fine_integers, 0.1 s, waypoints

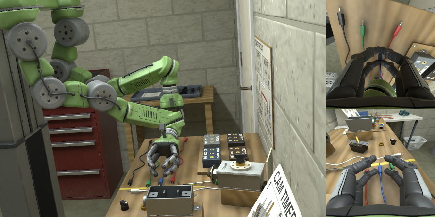R 445 -175 43, -11 -93 -34, -99 12 0, 17, tips 18 -17 146, 18 16 147, -18 16 147, -18 -16 147. L 463 144 72, 2 -10 -99, 99 17 1, 0, tips 18 4 147, 18 -6 148, -18 -9 147, -18 7 147. Base. Camera 649 -1298 544, -15 96 -25, 99 12 -10
44483,-17498,4347,13548,-15312,9554,1671,1842,-1657,14618,1842,1614,14655,-1842,1615,14655,-1842,-1561,14652,46336,14444,7157,19651,23383,-992,0,1842,428,14690,1842,-582,14762,-1842,-882,14733,-1842,713,14734,0,0,0

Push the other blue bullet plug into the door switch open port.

44643,-17392,4325,13609,-15346,9480,1697,1842,-1727,14657,1842,1574,14656,-1842,1574,14656,-1842,-1553,14653,46367,14579,7165,19742,23410,-868,0,1842,-1155,13852,1842,1781,13496,-1842,1486,13535,-1842,-1616,13527,31,52,-3
